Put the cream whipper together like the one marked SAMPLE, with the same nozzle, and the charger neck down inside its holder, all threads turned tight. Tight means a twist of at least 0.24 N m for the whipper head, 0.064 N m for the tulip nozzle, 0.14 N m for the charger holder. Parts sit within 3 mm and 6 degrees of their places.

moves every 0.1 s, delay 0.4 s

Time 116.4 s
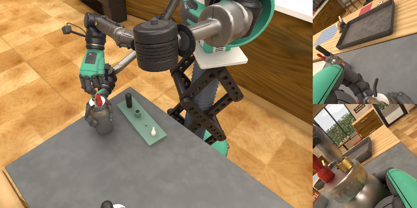C547 R450675390545526415412500453048t516513623i522575624m505578625r488582621l473587608e505640500 L447639398501600497516503599015t515470625i524438626m506442624r490458559l479460554e501570360

L522494521500504514500t500511500i500490499r499499503e504494497
L526506525501504517500r500500502l500500502e501503498
Rl501499500 L528516527502503518500e496508503
L528525527503503516500r500501501
L527529527503504512500l500499501e489526510
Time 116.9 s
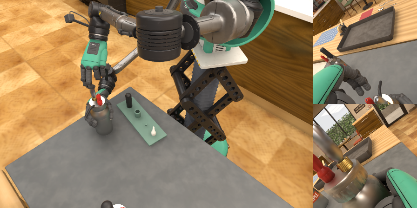C547 R450675390545526415412500453048t516513623i522575624m505578625r488582621l473586609e505640501 L450631402491600497519505598050t515486625i524421626m506421626r490460564l479462557e503563359

L524533526502504503500e488533511
L522537524501504494500e488535516
L516540520499504487500
L512540516499504483500
L508539511498504482500
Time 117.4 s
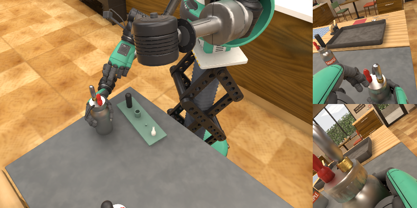C547 R450675390545526415412500453048t516513623i522575624m505578625r488582621l474587609e505639500 L464641416464593503524506597056t515489625i524418625m506418626r490460566l479461559e499573363

L505537508497503483500
L502529505498502487500e495511513
L500519502499502491500
L499508500
hold
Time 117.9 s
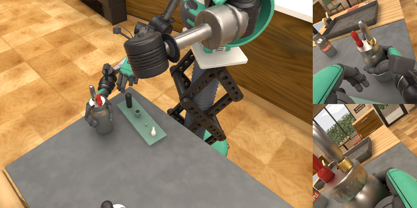C547 R450675390545526415412500453048t516513623i522575624m505578625r488582621l474587609e505640500 L472662425489599502531502595056t515489625i524418625m506418626r490460566l479461559e494586372

L500500500500500500500
hold
Lt500498500i500503500m500503500
L500502499t500492500i500509500m500509500
L500505499t500488500i500512500m500512500
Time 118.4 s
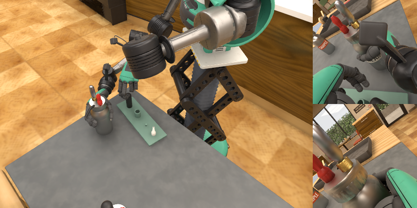C547 R450675390545526415412500453048t516513623i522575624m505578625r488582621l474587609e505639500 L473669426500600500533500594056t515489625i524418625m506418626r490460566l479461559e494588374

L500511499t500489500i500512500m500513500
L500516499t500489499i500512500m500512499
L500518499t500490499i500505500m500506499
L500516499t500496500i499505500m500504500
L500512500t500502500i499501500m501500500
L500508500t502487496i498510497m500507497r500499499l500500499
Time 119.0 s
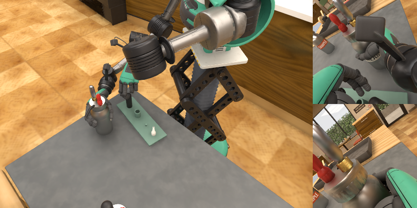C547 R450675390545526415412500453048t516513623i522575624m505578625r488582621l474587609e505639500 L473672426500600500533500594032t515478625i524431625m506431626r490460566l479461559e494590375

Lt504469488i498516494m499514493r500500497l500500497
Lt505461482i497520492m499518491l501500497
L500501499m499515493r500500497
Lt504469487i497519493m500513494r500500497l501499498
Lt503475491i498516495m500510496l501499498
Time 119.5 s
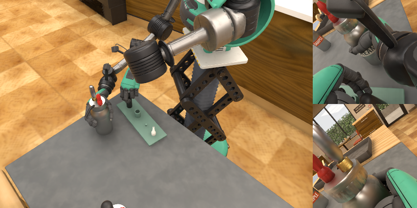C547 R450675390545526415412500453048t516513623i522575624m505578625r488582621l474587609e505639500 L473679426500600500533500594020t515472624i523437625m506439624r490460565l478461559e494593376

Li499515495r500500497l500500498
Lt503477491r500500497l500500498
Lt503480493i498513496m499508497l500500498
Lt503484495i497511497m499507498r500499498l500499498
Lt502485496m500506498r500499498
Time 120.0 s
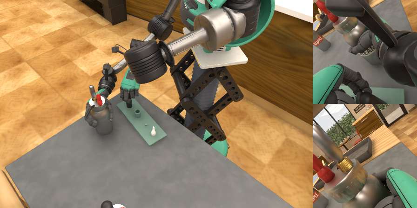C547 R450675390545526415412500453048t516513623i522575624m505578625r488582621l474587609e505639500 L473679426500600500533500594017t514470623i524436625m506440624r490460561l479460555e494593376

Lt502486496m500505498l500499499
L500501500t502487497i499510497m500504499r499499499l500499499
L500500500t502488497i499508498m500503499
Rt503541490l502499500 L500496500t502486496i499509497r500499499
L500490500r500498499
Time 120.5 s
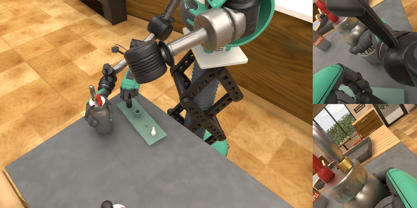C547 R450675390545526415412500453048t516513623i522575624m505578625r488582621l474587609e505639500 L473679426500600500533500594018t514471624i523437625m506440624r490459557l479459552e494593376

L499479500500499500500t502491498i499507498m500501499e498488497
L499468500500497500500t502490498m500502499e498483496
L498458499500493500500t502488497i498508498m500503499e500481492
L496451497500490500500t502485496i498510497m500505498e501478491
L493448494500488500500t502483495i498511497m500506498e499465495
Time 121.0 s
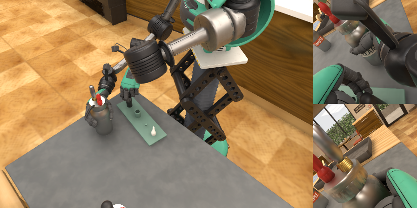C547 R450675390545526415412500453048t516513623i522575624m505578625r488582621l475587608e505640500 L473676426500600500533500594018t514472624i524437625m506440624r490458556l478458551e494591375

L491447491500487499500i498511496e499451498
Rl499499500 L487447488500486499500e502444499
L483449484500485499500t502485495m500504498e507444501
L479451480500485500500t502485496i499510497e512445500
L476455477500486500500e514450503
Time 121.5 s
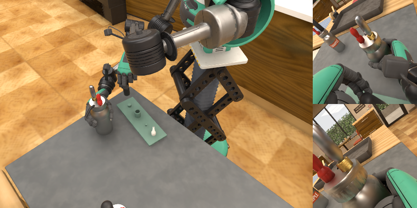C547 R450675390545526415412500453048t516513623i522575624m505578625r488582621l475587608e505640500 L471652424499600500518500598018t515471624i524437626m506440624r490457556l478458551e494574371

L472460473500486500500t502489497i499508498m500503499e515458503
L469466470500486500500e511474501
L469476469500487500500e505492498
L471485470500488500500m500503499e501500498
L478495477500491500500
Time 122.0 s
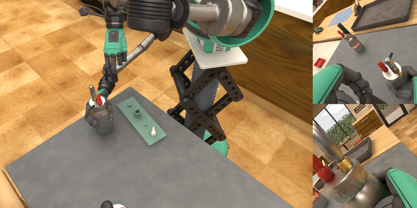C547 R450675390545526415412500453048t516513623i522575624m505578625r488582621l474587608e505640500 L461627414500600500492500600018t514471624i524437625m506440624r490457556l478458551e500548372

L486500486500495500500t502487497i498510497
L493502494499498500500t502485496m499505498
L497501498499499501500t501490498i498508498m499503499
hold
Lm500502499
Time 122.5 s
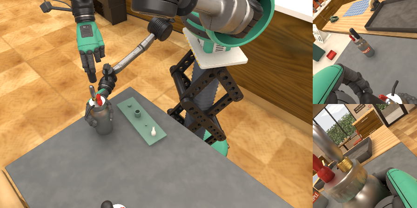C547 R450675390545526415412500453048t516513623i522575624m505578625r488582621l474587608e505639500 L447618400501600501472500596019t515471624i524436626m507440625r490457556l478458551e501547371

Lt501491498
L500501500t501492498i499507498m501501500
L501502499
L501503499499500500500
L501504499t501493498i499506498
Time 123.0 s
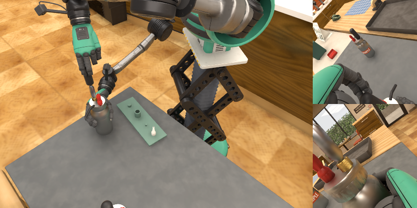C547 R450675390545526415412500453048t516513623i522575624m505578625r488582621l474587608e505639500 L446619399500600500471500596019t515472624i523436626m506440624r490457556l478458551e500547372

L500507499499500500500
L500510499m500501499
L500514499t501491498i499507498m500502499
L500517499t502489498i499508498
L500520500t502487497i499509497m499503499
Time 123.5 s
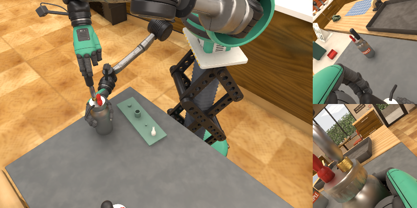C547 R450675391545526415412500453048t516513623i522575624m505578625r488582621l474587608e505639500 L446620399500600499471501596019t514472624i524437626m507439625r490457556l478458551e500548372

L500522500
L500520500t501489497
L499515499t501490497i499508497e497504503
L499510500
L500506500i498507498m500502499
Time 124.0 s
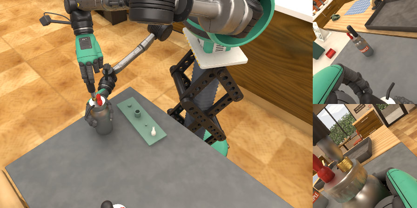C547 R450675390545526415412500453048t516513623i522575624m505578625r488582621l474587608e505639500 L446629398500600498471501596019t515472624i524437626m506440625r490457556l478458551e498552372

L500505500t502488497i498508498
L500504499t503486497i498509498m500503499
L500504500t503484496i498511497m500505499
Lt503482495i498512496m500506498
L501504500t503481494i498513495
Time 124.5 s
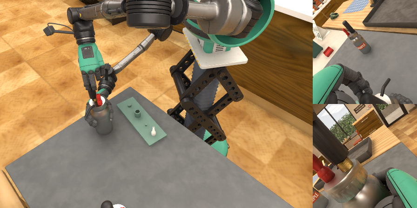C547 R450675390545526415412500453048t516513623i522575624m505578625r488582621l474587608e505640500 L446635398500600498471501596018t514472624i524437625m506440624r490457556l478458551e497554373

Lt503482495i498513496
Lt502484495i498511496m500504498
hold
Lt502485496i498511497m500503499
L500503500t502484496
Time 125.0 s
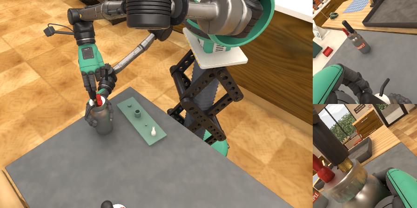C547 R450675391545526415412500453048t516513623i522575624m505578625r488582621l474587608e505640500 L446636398499600498471501596017t514471624i524437625m506441624r490457556l478458551e497554373

L500501500t503482494i498512496m500504498
L501499500t503482495
L501497500t502484495i498511496m500504498
L500496500t502487497i498510497m500502499
L500496500t502490498i499508498m500501500
Lt502491498
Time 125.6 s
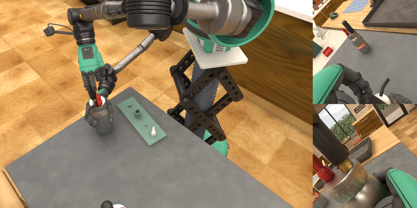C547 R450675390545526415412500453048t516513623i522575624m505578625r488582621l474587608e505640500 L446636398500600498471501596017t514471624i524437625m506441624r490457556l478458551e497554372

hold
Lt502491498
Lt502492498m500501500
Lt501493499i498507498
hold
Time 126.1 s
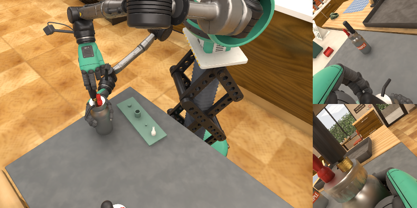C547 R450675390545526415412500453048t516513623i522575624m505578625r488582621l474587608e505640500 L446634398500600499471501596019t514472624i524436626m506440625r490457556l478458551e497554372

Lt501494499m501500500
L500500500499500500500
Lt502494498i499506498
L500502500t501495499r500500501
L500503500i499505499l500500501
L500504500t501493498i499506498
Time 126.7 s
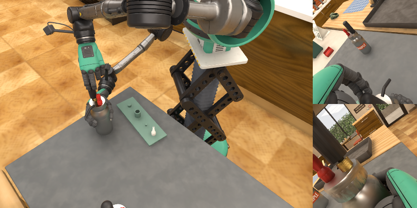C547 R450675390545526415412500453048t516513623i522575624m505578625r488582621l474587608e505640500 L446634398500600498471501596019t514472624i524437626m506439625r490457556l478458551e497554372

L500504500500500501500t502490497i499507498m500501499
L500504500t502489498i499509498m500503499r500500499l501500499
L500503500t502488498m500504499
L500503500t502486497i499511497m499505499
Lt502488497i499510497m499504499
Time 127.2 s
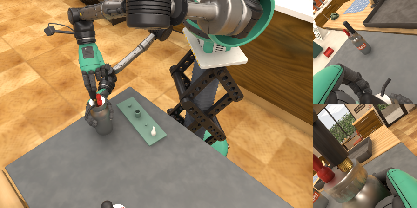C547 R450675390545526415412500453048t516513623i522575624m505578625r488582621l474587608e505640500 L446636398500600498471502596020t514472624i524437625m507439625r490457557l478458552e497554373

Lt502490497i499508497m500502499
Lt502491498i498507498
Lt502493498m501500500
Lt501496499i499505499m500499500r500500501l500500501
Lr500501502l500501502
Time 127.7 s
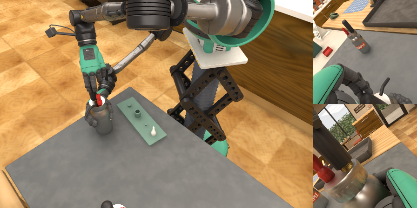C547 R450675391545526415412500453048t516513623i522575624m505578625r488582621l474587608e505639500 L446637398499600498471502596018t514472624i525437626m506440625r490457556l479458551e497555373

L499501500500504500500t502494499r500501503l500501503
L499501500500508500500t502491498i499507498m500502500r500500501l500501501
L500501499500516499500t502489498m500503500r500499499
L499501499500523499500i498508497m500503499l500499498
L499501499500531500500t502490498m500502499r499499498e512489487
L499501499500538500500t501492498i499506498m500501499e517493478
L499500498500546500500t501493499
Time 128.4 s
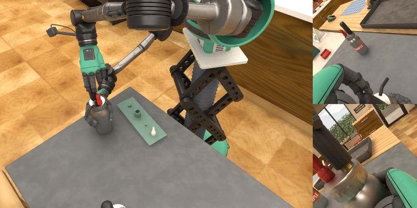C547 R450675391545526415412500453048t516513623i522575624m505578625r488582621l474587608e505639500 L446637398499600498478502598019t515473624i524437626m506440625r490458558l478460553e498554371

L498500498500551500500t501492498e529507461
L498500499500553500500t502490498i499507499e534513458
L498500499500553500500e539520457
L498500499500554501500t501491498i498507498e543523460
L498501499500553501500t501492498m500501500
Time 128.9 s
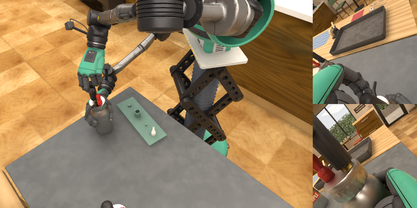C547 R450675391545526415412500453048t516513623i522576624m505578625r488582621l474587608e505640500 L446637398499600499543501590019t515473625i524437625m506440625r489457556l478458551e507552359

L499500500500551501500t501494499i499505498m500500501r500500501
L499500500500548500500t501495499r500501502l501501501
L499501500500543500500l501501502
L498500500501538500500r500501502
L498500500501535500500t500496499i499505499l501500502
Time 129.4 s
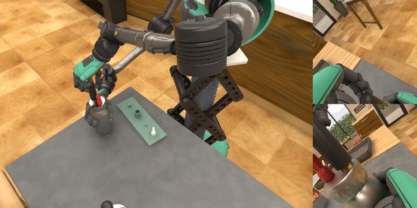C547 R450675391545526415412500453048t516513623i522575624m505578625r488582621l474587608e505640501 L445637398500600500599500516019t515473624i524437626m506440625r489457556l478458551e527561341

L498501499501535500500r500501502
Rt502540490i498478496r501492500l499500500 L499501500500536500500t499496499
L499501500500537499500l500500501
L500501501500542499500t499495499m500500499
L500501501500548498500
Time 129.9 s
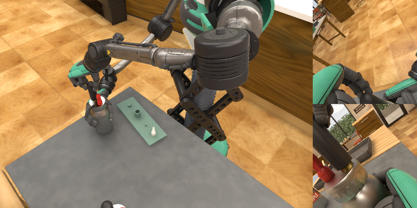C547 R450675391545526415412500453048t516513623i522575624m505578625r488582621l474587608e505640501 L445637398500600500584500445020t516473624i524436626m506440626r490458559l479459554e531564339

L501501502500552498500t499495499i499506498
L501502503501554498500t499494499i499508498m500502500r500500499l501500499e459510527
Rt501541490m500486495r501493499l499494501 L501502503500555498500t500491498i499509498m500503499r500499498l501500498
L502501502500555498500t501490498i499509498m500504499r500499497e459504537
Rl500496501 L503501502499554498500t501491498i499508498m500503499l500499498
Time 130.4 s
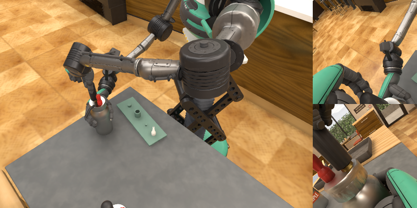C547 R450675390545526415412500453048t516513623i521576625m505578625r489582622l473587608e505640501 L444637398501600500522499403020t515472624i524436626m506439625r490459560l478460555e519572344

L502501501499554499500t501493498i499507498m500502499r500499498e468499539
L502502501499554499500t501495499i499506498m500501500
L503501500498554499500t501496500i499505499m500499500r500500501
L503501500498552499500l501501502e483495527
Rr500493499l501498500 L502501499498549498500t502496499r500501502
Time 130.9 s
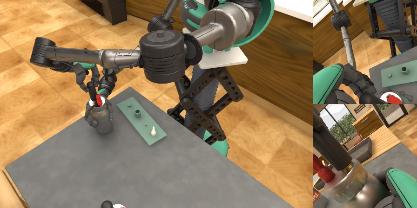C547 R450675390545526415412500453048t516513623i520576625m505578624r489582621l473586609e505640500 L445637399501600500432500427018t514472624i524437626m506440625r490458558l478459552e500574361

L501501499498538498500i499503499r500501502
L501501500499526499500t502497499r500501502l500501502
L501500500499514500500t502496499r500501502
L500500499499506499500t502492499i500505499m500502500
Lt502487497i499507498m500504499r500499499l500499499
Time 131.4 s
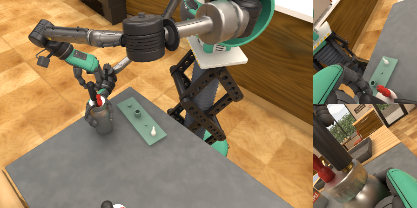C547 R450675390545526415412500453048t516513623i520576625m505578624r489582621l473586608e505640500 L446637399501600498401501510020t514473625i524438626m506439625r490458559l479460554e493572373

Lt502485496i499508497m500505498r500499497l501499498
Lt501488497i499507498m500503498r500500498
Lt501495499i500503499m500501499r500501500l500501500
Lt500501500i500500501m500499500r500500502l500501502
L500500500500499500500t500502500i500499500m500498500r500500502
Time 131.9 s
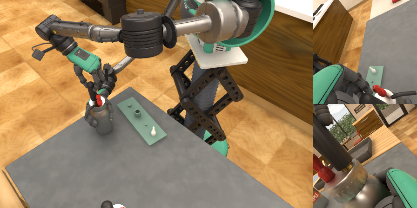C547 R450675390545526415412500453048t516513623i520576625m505578624r489582621l473586608e505640500 L446637399501600498404502528019t515473624i524437626m506440625r490459560l478460555e493571374

Lt500502500i500498500m500498500l500500501
L500499499500493501500t501502500i500497499m500497500
L499498499501485501500t501504500i500496500m500496501
L498497498502473501500t501508500i500490500m500489501r500500502l500500502e503502493
L497496498502461501500t500506500i500492500m500490500r500501503l501501502
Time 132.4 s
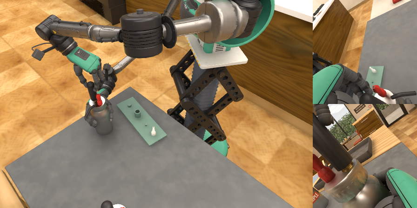C547 R450675390545526415412500453048t515513623i520576625m505578624r489582621l473586608e505640500 L446637399501600497404502527022t514475624i524436626m506439625r490459561l478461555e493572374

L498497498501452501500t500502500l501500503e511503480
L499499499501448500500t500499500r500500502
L499499499502446500500t500498500r500500502l500500502e523501467
Rt502541490i500478496m500486496r499493499 L499499499502446501500
L499499498501446501500e533498462
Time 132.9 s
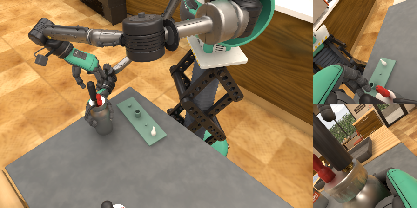C547 R450675390545526415412500453048t515513623i520576625m505578624r489582621l473586608e505639500 L445636399500600499402500481040t515482624i524427626m506428625r490460563l479461557e496573368

L500499499501446500500r500500501
L500499499501446501500e542494465
L500499499501446501500
L501499500501447501500e539490475
L501499500501448501500
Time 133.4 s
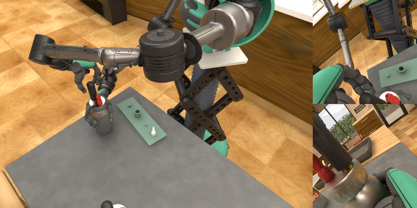C547 R450675390545526415412500453048t516513623i521576625m505578624r488582621l474586608e505640500 L445636398501600499460499408039t515480624i524426626m506426625r490460566l479461559e510573350

L500498501501452502500
L500498502501458502500e520484493
L501499502501463501500e513488496
L501500501501464500500e510502495
L501500501501462500500e504514496
